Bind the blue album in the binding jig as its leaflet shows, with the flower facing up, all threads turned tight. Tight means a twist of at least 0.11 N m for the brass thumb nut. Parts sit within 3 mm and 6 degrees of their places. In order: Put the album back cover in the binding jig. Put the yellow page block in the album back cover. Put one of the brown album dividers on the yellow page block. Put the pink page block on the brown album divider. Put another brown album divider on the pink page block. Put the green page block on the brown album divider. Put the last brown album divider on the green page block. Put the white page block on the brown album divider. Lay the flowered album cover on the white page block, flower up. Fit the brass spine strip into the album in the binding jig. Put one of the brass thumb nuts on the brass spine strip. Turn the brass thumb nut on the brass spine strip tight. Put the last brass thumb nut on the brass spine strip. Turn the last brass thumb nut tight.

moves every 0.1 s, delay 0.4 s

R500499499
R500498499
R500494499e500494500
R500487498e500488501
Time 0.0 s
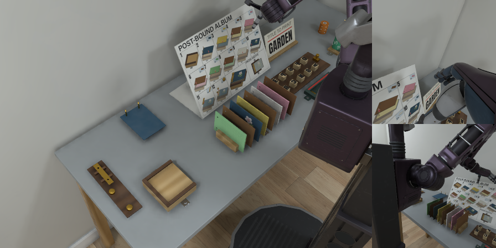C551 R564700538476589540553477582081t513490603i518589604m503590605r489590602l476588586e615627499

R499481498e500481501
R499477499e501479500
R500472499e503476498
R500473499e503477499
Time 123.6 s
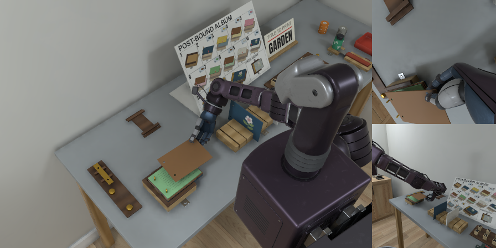C551 R501755438456514411495598518000t514536604i520545605m504543605r490543601l477541592e565698426

R493494495502499498500m500490494
R486491490503497496500e497491505
R484492487502497496500e493489505
R486496487e493492503
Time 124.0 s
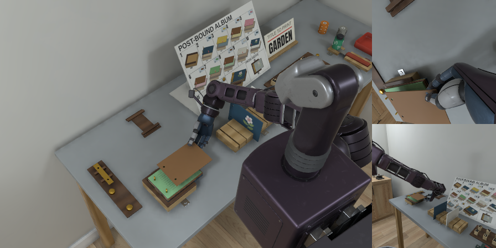C551 R501756437458514410495598517000t514536604i520545605m504543605r490543601l477541592e563698426

R489501488
R491504490
R494506493
R497505496
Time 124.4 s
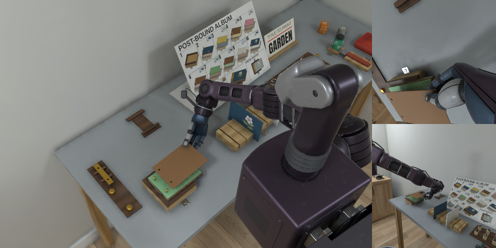C551 R495753432461518410499598520000t514536604i520545605m505543605r490543601l477541592e562694428

R499505497t497526485
R499503496
R499502496
R499502496
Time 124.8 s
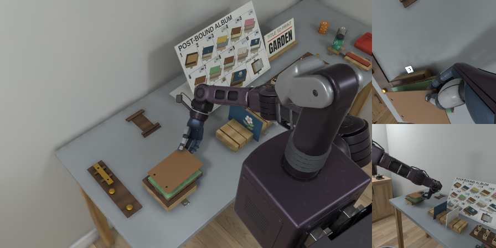C551 R493755430461518410499598520000t514536604i520545605m505543605r490543601l477541592e559696426

R499502497501500499500
R498502497502500498500
R498501498503500497500
R499499498504500496500
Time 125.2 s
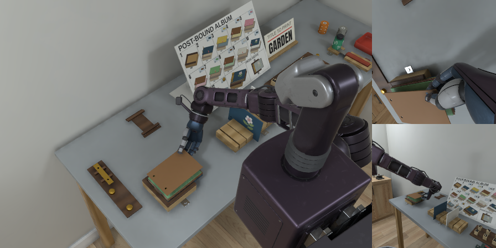C551 R493757429461518410499598520000t514535604i520545605m505543605r490543601l477541592e559696426

R499498498503500497500
hold
hold
R500499499t497520490i497488494m499492495
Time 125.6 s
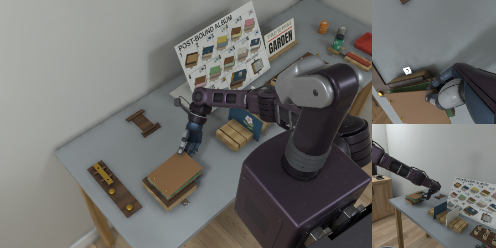C551 R492758428462523410503597523000t514535604i520544605m505543605r490543601l477541592e559696426

R500498499t499507498i499496499m500497499r500499500
R502499501t500499500i500501500m500501500r500501500l500501500
R505501503t500497500i501503500m501503500r500504500l500503500
R509504506t500496500i501505500m501505500r500505500l500505500
R512505509501501501500t499493500i500508500m500509500r500509500l499514501
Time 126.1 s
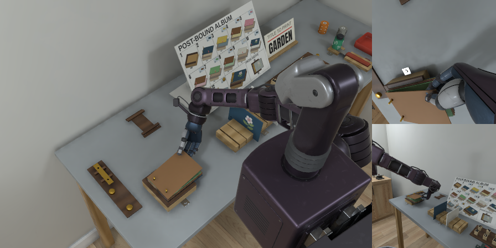C551 R492757428462524411504597524000t514535604i520544605m504543605r490543601l477541592e560695427

R517503512501502503500t499494500i498506500m499507500r500507501l500512500
R520501514502503506500l500505499
R516498512505504508500i498501500m499501500l500502499
R510494508509506509500t499500500i499499500r500501500l500501500
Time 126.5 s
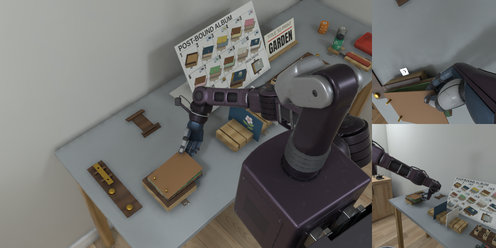C551 R495758430462524411504597524004t514531604i521549605m505547605r490547601l477545592e561696427

R507492505513508510500t499500500
R507490504514508510500e543493505
R507490503514508511500e540492502
R508489503514509511500
